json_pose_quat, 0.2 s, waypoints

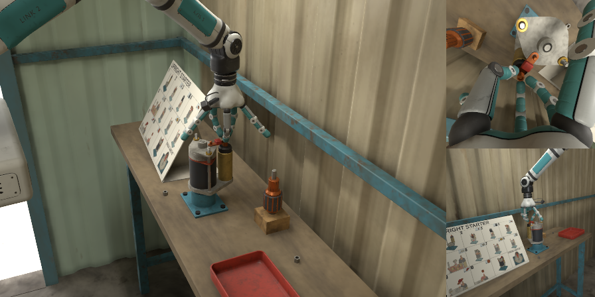R 691 198 208, 0 0 -100, 39 92 0, 19, tips 0 -19 147, 113 -36 129, 10 14 146, -10 14 147, -110 -36 132. Camera 132 -825 757, 42 78 -45, 88 -47 0
{"arm": {"position": [0.691, 0.198, 0.208], "rotation": [0.001, 0.197, 0.980, -0.001], "gripper": 0.019, "thumb": [0.000, -0.019, 0.147], "index": [0.113, -0.036, 0.129], "middle": [0.010, 0.014, 0.146], "ring": [-0.010, 0.014, 0.147], "little": [-0.110, -0.036, 0.132]}}

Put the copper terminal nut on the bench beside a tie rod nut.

{"arm": {"gripper": 0.010, "thumb": [0.000, -0.014, 0.147], "middle": [0.007, 0.010, 0.146], "ring": [-0.007, 0.009, 0.147], "little": [-0.113, -0.036, 0.129]}}
